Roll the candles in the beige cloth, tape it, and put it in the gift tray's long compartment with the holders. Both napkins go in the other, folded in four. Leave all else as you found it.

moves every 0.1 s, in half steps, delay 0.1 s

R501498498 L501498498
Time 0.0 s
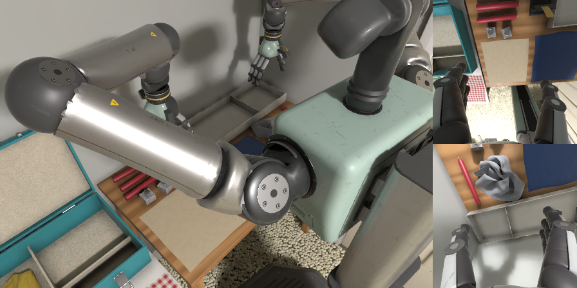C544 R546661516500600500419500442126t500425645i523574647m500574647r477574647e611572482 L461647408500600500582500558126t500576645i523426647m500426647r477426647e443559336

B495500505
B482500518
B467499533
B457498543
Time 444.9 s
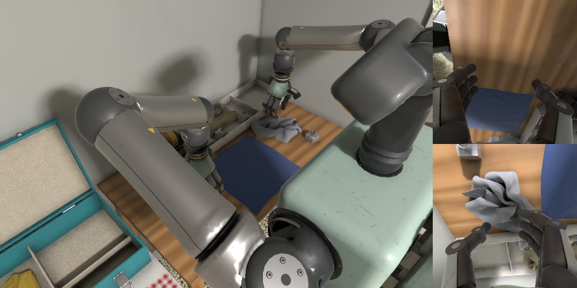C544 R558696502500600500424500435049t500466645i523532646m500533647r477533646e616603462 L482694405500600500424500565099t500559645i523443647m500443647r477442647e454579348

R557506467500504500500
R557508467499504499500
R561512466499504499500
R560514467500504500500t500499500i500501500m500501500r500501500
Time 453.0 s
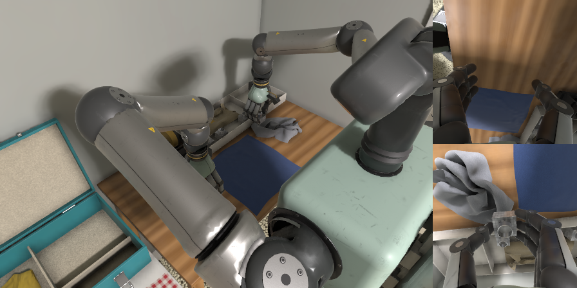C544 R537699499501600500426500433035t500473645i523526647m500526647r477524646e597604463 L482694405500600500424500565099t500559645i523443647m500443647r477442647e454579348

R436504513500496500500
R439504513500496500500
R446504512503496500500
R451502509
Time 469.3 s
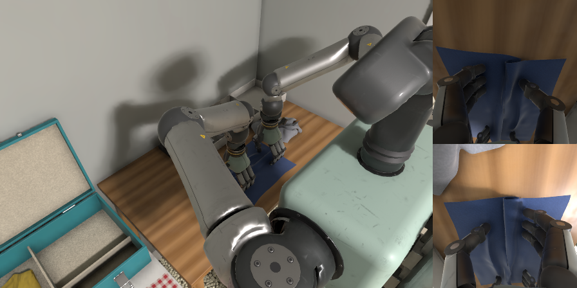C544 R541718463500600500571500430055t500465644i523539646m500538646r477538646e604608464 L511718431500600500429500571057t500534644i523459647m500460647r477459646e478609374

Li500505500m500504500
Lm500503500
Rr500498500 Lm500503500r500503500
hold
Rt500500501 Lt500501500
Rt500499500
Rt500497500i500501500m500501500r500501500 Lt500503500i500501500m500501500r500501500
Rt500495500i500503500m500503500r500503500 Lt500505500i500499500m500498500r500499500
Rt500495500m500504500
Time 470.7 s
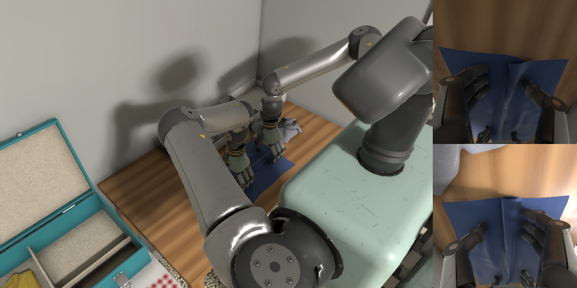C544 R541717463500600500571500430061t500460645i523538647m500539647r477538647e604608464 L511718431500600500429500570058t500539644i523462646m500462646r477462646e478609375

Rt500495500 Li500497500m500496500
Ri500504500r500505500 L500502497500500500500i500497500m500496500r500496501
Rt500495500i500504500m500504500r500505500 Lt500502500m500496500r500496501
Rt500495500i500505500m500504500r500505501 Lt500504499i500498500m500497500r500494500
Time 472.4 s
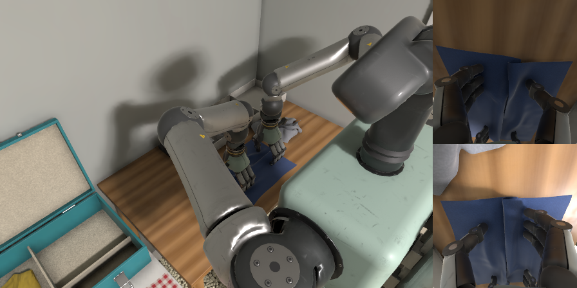C544 R542718463500600500571500430066t500459645i523542647m500543647r477542647e605608464 L511718431500600500429500570074t500547645i523455646m500454647r477453647e478609374

Ri500503500m500501500 Lt500497500i500502500m500501500
Rt500495500 Lt500494500i500504500m500503500r500503500
Ri500501500 Lt500491500i500505500m500505500r500505500
Rt500503500i500499500m500499500r500499500
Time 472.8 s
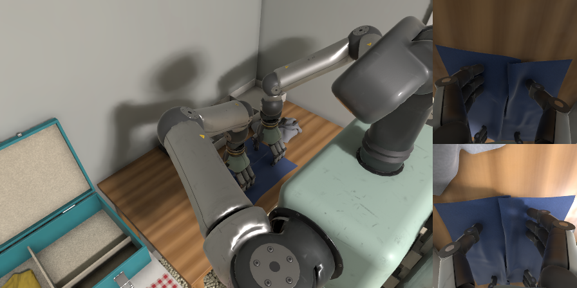C544 R542718463500600500571500430077t500450645i523546647m500545647r477546646e605608464 L511718431500600500429501570074t500546645i523455646m500454647r477453647e478609374

Rt500510500i500496500m500496500r500496500 Lt500495500i500503500
Rt500515499i500494500m500494500r500493500 Lt500497500i500503500m500504500r500504500
Rt500515499i500493500m500493500r500493500
Rt500510499 Lt500499500
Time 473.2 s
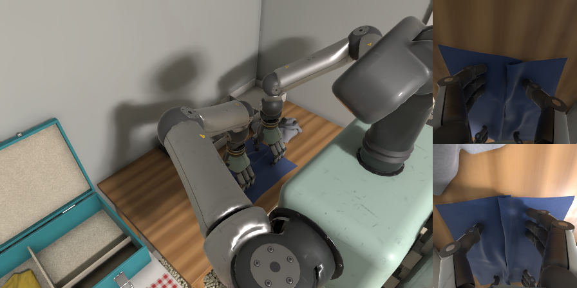C544 R542718463500600500571500430073t500453645i523545647m500544646r477545646e605608464 L511718431500600500429500570064t500540645i523460646m500458647r477456647e478609374

Rt500502500i500499500m500499500r500499500 Lt500501500i500499500m500501500r500501500
Rt500493501i500504500m500505500r500504500 Lt500506500i500494500m500496500r500497500
Rt500488501i500507500m500508500r500507500 Lt500509500i500492500m500494500r500495500
Rt500488500i500507500m500508500r500507500 Lt500509500i500493500m500493500r500494500
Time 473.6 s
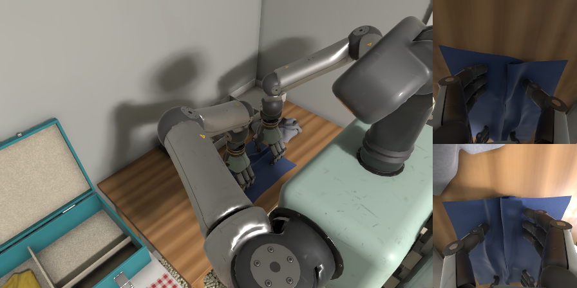C544 R542718462500600500571499430060t500462644i523541646m500540646r477541646e605608464 L511718431500600500429500570064t500540645i523460646m500459647r477458647e478609374

Rt500489500i500505500r500506500 Lt500508500m500494500
Rt500491500i500503500r500504500 Lt500506500m500495500r500495500
Rt500495500 Lt500505500
Rt500497500i500503500m500502500r500503500 Lt500504500i500498500m500497500r500496500
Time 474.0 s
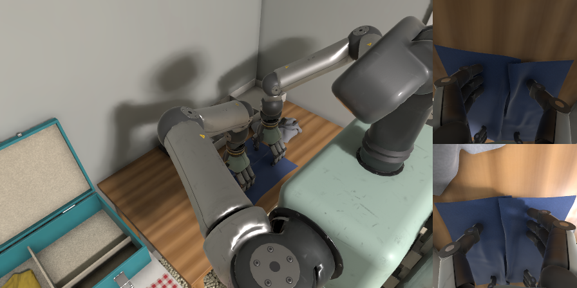C544 R541718463500600500571500430079t500450645i523547646m500547646r477547646e605608464 L511718431500600500429500570079t500549645i523454646m500453647r477453646e478609374

Rt500496500i500505500m500504500r500504500 Lt500505499i500497500m500496500r500495500
Rt500497500r500504500 Lm500496500
Rm500503500 Li500497500
Rt500498500i500503500m500503500r500503500 Lt500500501i500497500m500497500r500497500
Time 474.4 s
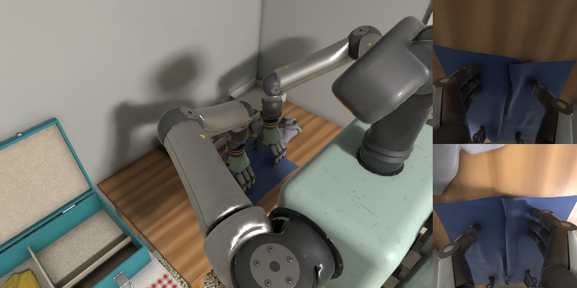C544 R542718463500600500571499430086t500447645i523551646m500550646r477551646e605608464 L511719431500600500429500570087t500554644i523451646m500449646r477449646e478609374

Rt500497500i500504500m500504500r500504500 Lt500500501i500495500m500496500r500496500
hold
Lt500499500i500496500
Rt500497500i500503500m500503500r500503500 Lt500501500i500496500m500498500r500497500
Rt500496500i500503500m500504500 Lt500502500i500496500m500498500
Lt500503500i500496500m500498500r500497500
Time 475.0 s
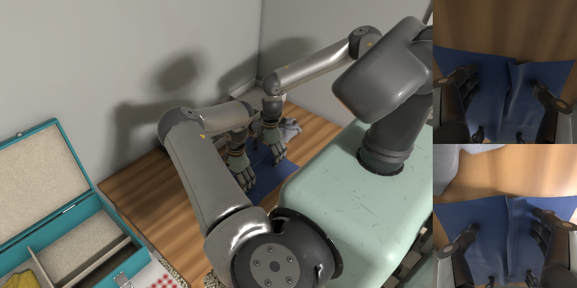C544 R542718463500600500571500430093t500444645i523555647m500554646r477555646e605608464 L511719431500600500429500570092t500554645i523446647m500445646r477445646e478609374

Rt500495500i500504500r500504500 Lt500505500i500495500m500496500r500496500
Rm500501500 Lt500505500i500499500
Rm500499500
Rt500496499i500502500m500501500r500503500 Lt500505500i500501500m500497500r500497501
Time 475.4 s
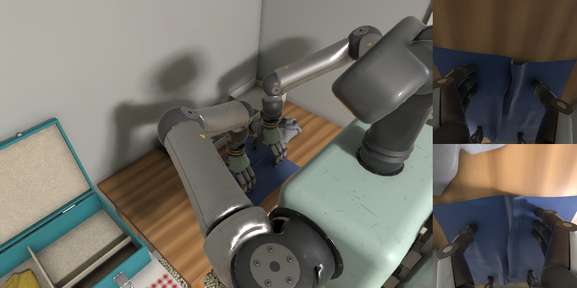C544 R542718463500600500571500430099t500441645i523558647m500557646r477558646e605608464 L511719431500600500429500570097t500557645i523442647m500442647r477442646e478609374

Rt500496499i500501500m500502500r500503500 Lt500505499i500499500m500497500r500497500
Rm500503500 Lt500505499
Rt500495500i500502500m500505500r500504500 Lt500506499i500496500r500497500
R500500497t500496500 Lr500497500
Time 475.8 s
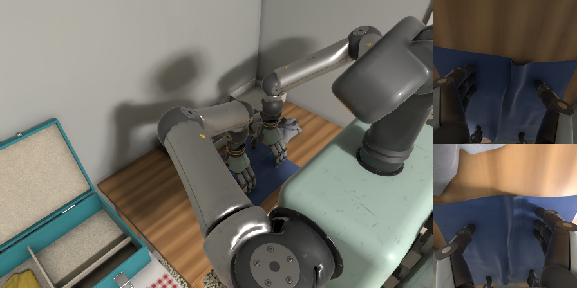C544 R542718463501600500571499430105t500436644i523560647m500559647r477562647e605608464 L511719431500600500429500570106t500563644i523441647m500439647r477438647e478609374

Ri500502500r500501500
Rt500498500i500503500 Lt500503500i500497500r500498500
Rt500497500i500504500m500502500r500499500 Lt500503500i500496500m500498500r500497500
Ri500504500m500501500r500501500 Li500496500m500497500
Rm500501500 Li500498500r500499500
Rt500498500m500502500r500502500 Lt500502500i500499500m500497500r500498500
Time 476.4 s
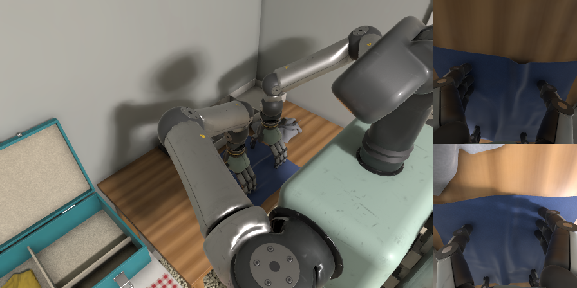C544 R542718462500600500571499430115t500431644i523565647m500564647r477564647e605608464 L511719431500600500429500570115t500569644i523435647m500436647r477434647e478609375

Rt500498500i500501500r500503500 Lt500502500i500498500m500497500
Rm500502500 Lt500502500r500498500
Rt500498500i500503500m500503500r500504500 Lt500504500i500496500m500498500r500497500
Rt500499501i500502500m500503500r500504500 Lt500502500
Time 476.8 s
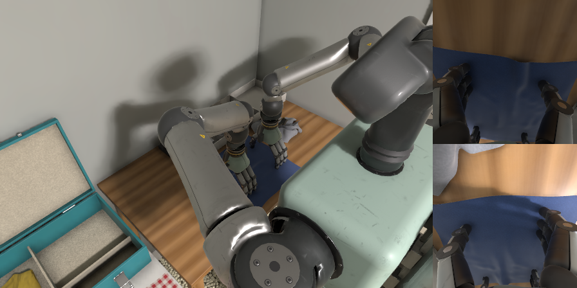C544 R542718463500600500571500430119t500429644i523566647m500566647r477567646e605608464 L511719431500600500429500570120t500571644i523433647m500433646r477432647e478609375

Rt500500501 Lt500501501i500497500
Rt500501501 Lt500499501
Rt500502501r500499500 Lt500498501
Li500501500
Rt500502501r500498500 Lt500498501i500502500r500501500
Lt500498501
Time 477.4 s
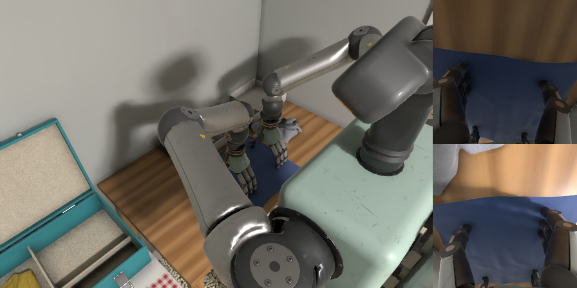C544 R542718463500600500571500430122t500429645i523568647m500569646r477569646e605608464 L511719431500600500429500570123t500572645i523431647m500431646r477430647e478609375

Rt500502501
Lt500497501r500501500
Lr500502500
Rt500503501 Lt500497501
Lt500497501
hold
Lt500497501
R500498497 L500498497
R500496497 L500496497
R500492497 L500492497
R500488497 L500488497499500499500t500498500
R499488499t500500499 L500488497t500500499
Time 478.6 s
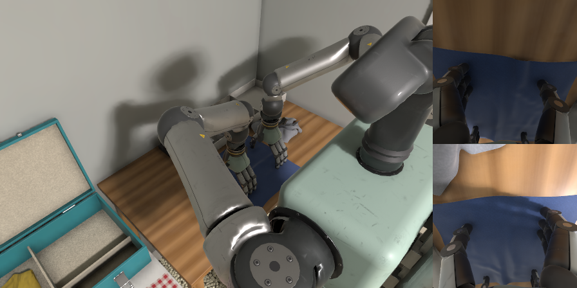C544 R542717463500600500571500430121t500430646i523568647m500569646r477569646e605607464 L511718431500600500429500570120t500569646i523431647m500431646r477432646e478609374

R499490499t500500499i500498500m500498500r500498500 L500492497i500502500m500502500r500502500
Rt500501500 Lt500499500
R500496497499500499500t500505501i500496501m500496501r500496501 L500498497t500495501i500504501m500504501r500504501
Rt500502500i500498500m500497500r500498500 Lt500498500i500502500m500503500r500503500
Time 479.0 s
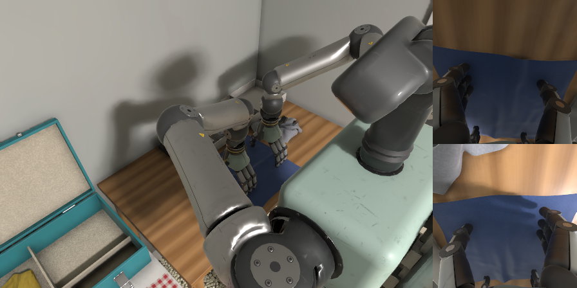C544 R541716463500600500571499430119t500431645i523567647m500568647r477567647e605607464 L511717431500600499429501570118t500569645i523432647m500433646r477433647e478608374

Rt500501500i500499500m500499500r500499500 L500498497499500499500t500499500i500501500m500501500r500501500
Rt500504501i500498501m500497501r500497501 Lt500496501i500503501m500503501r500503501
Rt500500499i500498500m500498500r500498500 Lt500499500i500502500m500502500r500502500
Rt500503500i500496500m500496500r500496500 Lt500497500i500504500m500504500r500504500
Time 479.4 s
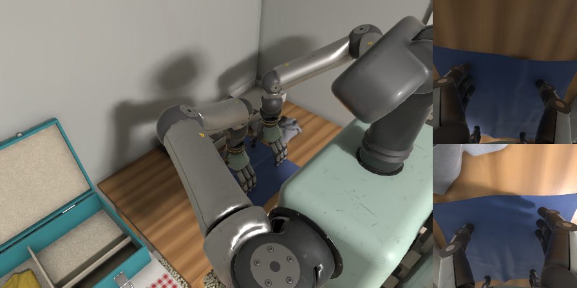C544 R542716463501600499571498430113t500434646i523565647m500565647r477565647e605607464 L511716431501600499429502570112t500566646i523435647m500436647r477436647e478608374

Rt500502499i500497499 Lt500498499
Rt500503499i500497499m500496499r500497499 Lt500497499i500503499m500504499r500503499
Rt500504500i500496500m500496500r500496500 Lt500496499i500504499m500504499r500504499
Rt500503500i500495500m500496500r500496500 Li500504500m500504500r500504500
Rt500504500i500495500m500495500r500495500 Lt500496500i500505500m500506500r500505500
Rt500505500i500495500 Li500506500m500506500r500505500
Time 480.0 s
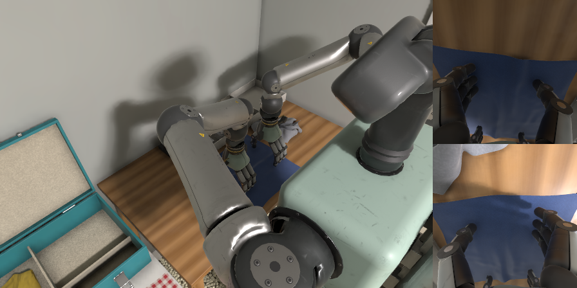C544 R541716463501600499571499430101t500439645i523558647m500558647r477558647e605607464 L511717431501600499429502570099t500560645i523442646m500443646r477443646e478608374

Ri500495500m500495500r500496500 Lt500496500m500505500r500505500
Rt500506500i500495500m500495500r500495500 Li500505500m500504500r500505500
Rt500503500i500495500m500495500r500495500 Lt500496500i500504500m500503500
Rt500503500i500497500m500497500r500496500 Lt500496500
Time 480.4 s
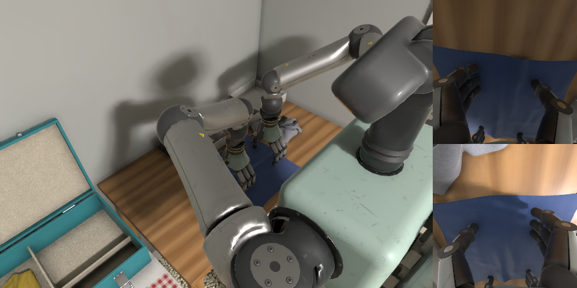C544 R541716463501600499571499430091t500443645i523552647m500552647r477553647e605607464 L511717431501600499429502570090t500557645i523448646m500449646r477449646e478608374

Rt500503500 Lt500496500
Rt500504500
Rt500501500i500499500m500499500r500499500 Lt500496500i500503500m500503500r500503500
Rt500505500i500496500m500496500r500496500 Lt500499500i500501500m500501500r500501500
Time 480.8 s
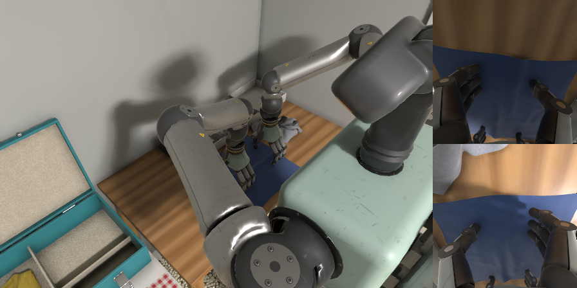C544 R542716463501600499571499430085t500447645i523550647m500549647r477550647e605607464 L511717431501600499429502570085t500553645i523450646m500450646r477451646e478608374

Rt500502500i500498500m500498500r500498500 Lt500496500i500502500m500502500r500502500
Ri500499500m500499500r500499500 Lt500498500i500502500m500502500r500502500
Rt500505500i500498500m500498500r500498500 Lt500493500i500504500m500505500r500504500
Rt500501500i500499500m500499500r500499500 Lt500498500i500501500m500501500r500501500
Rt500503500i500498500m500498500r500498500 Lt500497500i500502500m500502500r500502500
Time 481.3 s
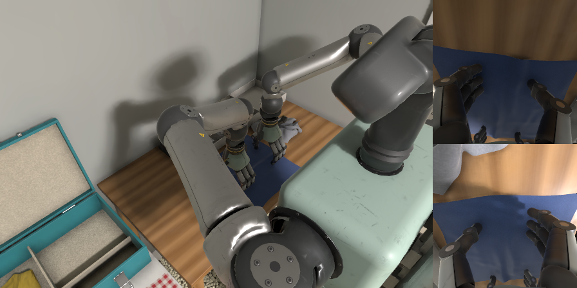C544 R542716463501600499571499430080t500450645i523547647m500547647r477547647e605607464 L511717431501600499429502570078t500550645i523453646m500454646r477453646e478608374

Rt500501500 Lt500494500i500504500m500504500r500504500
Rt500506500i500496500m500496500r500496500 Lt500499500i500502500m500501500r500501500
Rt500502500i500498500m500498500r500498500 Lt500499500i500502500m500502500r500502500
Rt500502500i500498500m500498500r500498500 Li500499500m500499500r500499500
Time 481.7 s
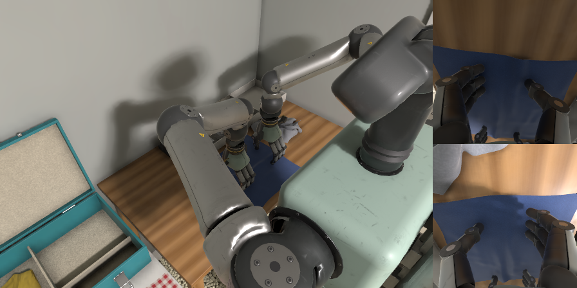C544 R542716463501600499571499430073t500454645i523544647m500544647r477545647e605607464 L511717431501600499429502570071t500545645i523456646m500457646r477456646e478608374

Rt500507500i500496500m500496500r500496500
Rt500501500i500499500m500499500r500498500 L500496497t500499500i500502500m500502500r500502500
Ri500499500m500499500r500499500 Lt500498500i500502500m500502500r500502500
Rt500499500 Lt500493500i500504500m500504500r500504500
Lt500499500i500501500m500501500r500501500
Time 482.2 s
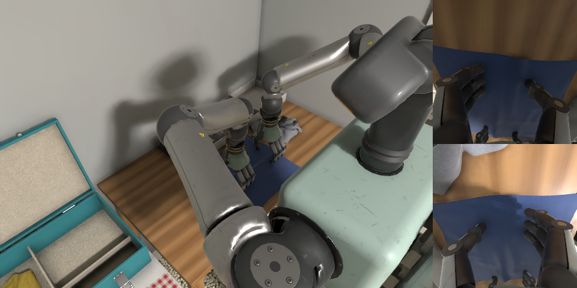C544 R542716463501600499571499430067t500457645i523542647m500542647r477542647e605607464 L511716431501600499429502570071t500546645i523457646m500457646r477457646e478608374

R499498499499500499500t500501500i500498500m500498500r500498500 Lt500496500i500503500m500503500r500503500
Ri500499500m500499500r500499500 Lt500499500i500501500m500501500r500501500
Rt500506499i500497500m500497500r500497500 Lt500497500i500502500m500502500r500502500
Rt500502500i500498500m500498500r500498500 Lt500492499i500504500m500504500r500504500
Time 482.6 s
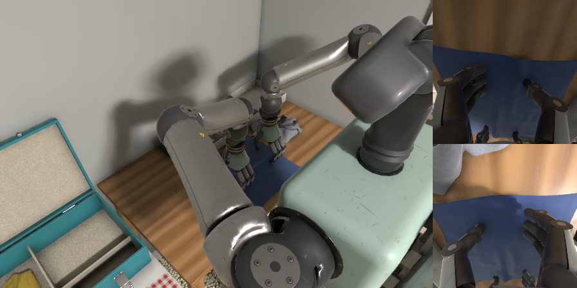C544 R541716463502600498571498430068t500456645i523541647m500541647r477541647e604607464 L511716431501600499429502570065t500542645i523459646m500460646r477459646e478608374

Rt500504500i500497500m500497500r500497500 Lt500499500i500501500m500501500r500501500
Rt500500501i500499500m500499500r500499500 Lt500501500
Rt500502500i500498500m500498500r500498500 Lt500501500i500502500m500501500r500502500
Rt500502500i500499500m500499500r500499500 L500498497500500497500i500502500r500502500
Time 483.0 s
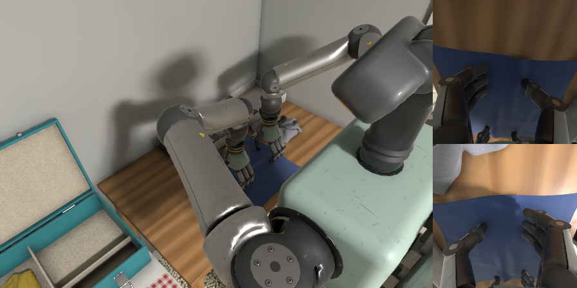C544 R541716463502600498571498430062t500460645i523539647m500539647r477539647e604607464 L511716431501600499429502570059t500539645i523461646m500462646r477461646e478608374

Rt500507499i500497500m500497500r500497500
Rt500501500i500499500m500499500r500499500 L499500496500500500500
Rt500505499i500497500m500497500r500497500 Lt500498500i500501500m500501500r500502500
Rt500501500i500499500m500499500r500499500 L500498497t500499500r500501500
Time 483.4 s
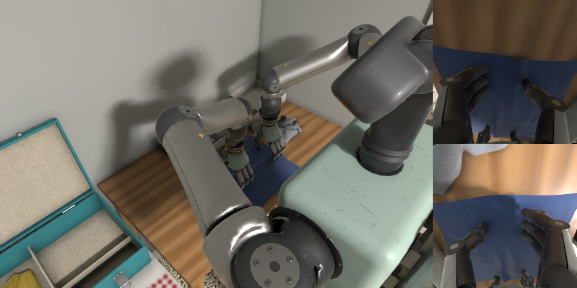C544 R541716463502600498571498430056t500463645i523537647m500537647r477537647e604607464 L511716431502600498429502570059t500539645i523463646m500463646r477463646e477608374

Rt500502500i500499500m500499500r500499500 Lt500494500i500503500m500503500r500503500
Rt500507499i500496499m500496499r500496499 Lt500498500r500502500
Rt500499500i500498500m500498500r500498500 Lt500496500r500503500
Lt500501500i500501500r500501500
Rt500499500i500499500m500499500r500499500 Lt500499500i500501500m500501500r500501500
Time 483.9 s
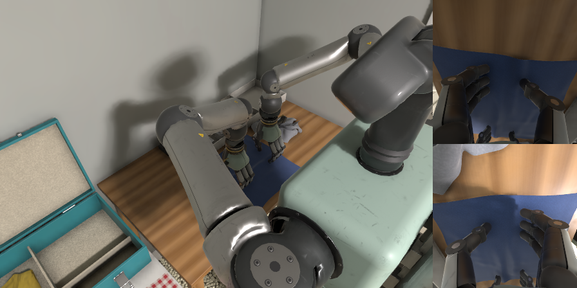C544 R541716463502600498571498430050t500467644i523534646m500534646r477534646e604607464 L511716431502600498429502570052t500535645i523465646m500465646r477466647e477608374

Rt500502500 Lt500499500
Rt500507500i500497500m500497500r500497500 Lt500494499i500503500m500503500r500503500
Rt500500501i500500501m500500501r500500501 Lt500498500i500502500r500502500
Rt500504500i500497500m500497500r500497500 Lt500495500i500503500r500503500
Rt500498500i500499500m500499500r500499500 Lt500501500i500501500m500501500r500501500
hold
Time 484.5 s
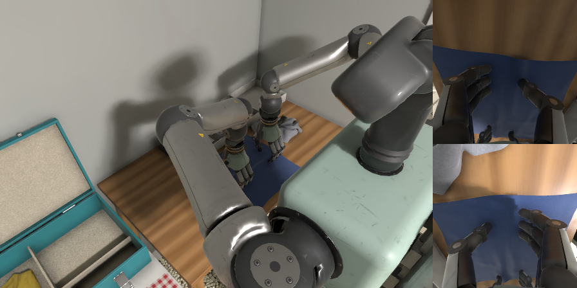C544 R541716463502600498571498430047t500468645i523533647m500533647r477533647e604607464 L511716431502600498429502570047t500533645i523467647m500467646r477468647e477608374

L500500497t500502500
hold
R500500497t500499500 L500502497
R500504497 L500504497
R500506497501500501500 L500504497501500501500
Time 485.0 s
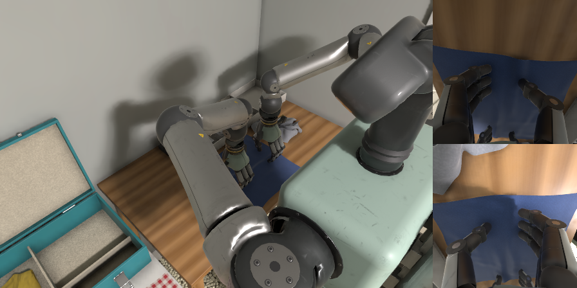C544 R541716463502600498571498430047t500467645i523532647m500532647r477532647e604607464 L511717431502600498429502570047t500533645i523468647m500468646r477468647e477608374

R502504496 L500506497
R503504497501500501500 L500506497501500501500
R501504499 L500504497
R500502497 L500502497501500501500
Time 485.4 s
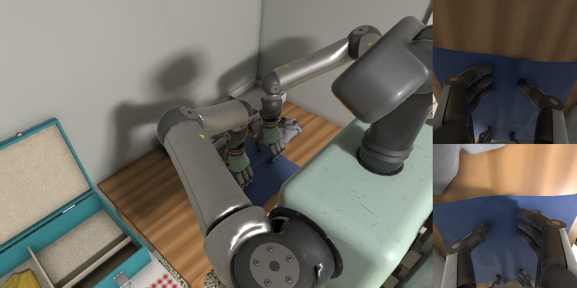C544 R541717463501600499571499430048t500467645i523532647m500532647r477532647e605608464 L511718431501600499429501570047t500533645i523468647m500468646r477468647e478609374

R500502497 Lr500499500
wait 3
Rt500501500
Rt500505499i500497499m500497499r500497499 Lt500495500i500503500m500503500r500502500
Rt500510498i500494499m500494499r500494499 Lt500490498i500505499m500505499r500505499
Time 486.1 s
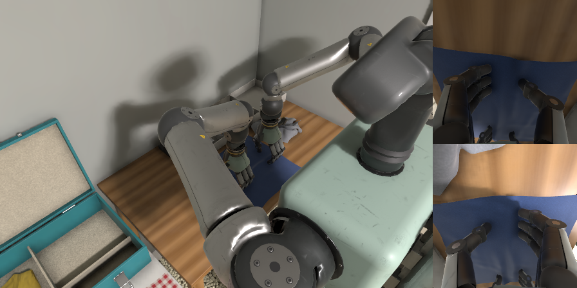C544 R541717463500600499571499430047t500467645i523532647m500532647r477532647e605608464 L511718431500600500429501570047t500533645i523468647m500468646r477468646e478609374

Rt500513497i500493499m500493499r500493499 Lt500487497i500507499m500507499r500507499
Rt500512497i500494499m500494499r500494499 L499502496499500499500t500487497i500507499m500507499r500507499
Rt500510498i500494499m500494499r500494499 Lt500490498i500506499m500506499r500506499
R499498499499500499500t500507499i500494499m500494499r500494499 Lt500493499i500506500m500506500r500506500
